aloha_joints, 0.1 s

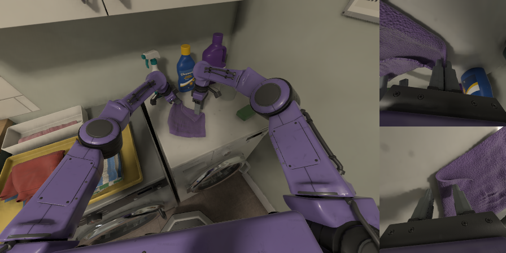R joints 107 6 39 46 -9 -89 -9, 639 -134 38, -9 6 -99, -83 55 11, 41. L joints 89 -5 72 24 -39 -64 -37, 724 -26 38, 29 -43 -85, 94 29 17, 6. Torso joints 706. Base. Head -8 52. Camera 125 -11 565, 61 -9 -79, -14 -99 0
[1.548, -0.085, 1.261, 0.417, -0.687, -1.121, -0.646, 0.07, 1.865, 0.103, 0.675, 0.806, -0.163, -1.550, -0.149, 0.44, 0.706, 0.000, 0.000, 0.000, -0.140, 0.909]

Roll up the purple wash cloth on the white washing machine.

[1.548, -0.085, 1.261, 0.416, -0.686, -1.121, -0.646, 0.08, 1.828, 0.099, 0.672, 0.784, -0.166, -1.531, -0.172, 0.44, 0.706, 0.000, 0.000, 0.000, -0.138, 0.909]
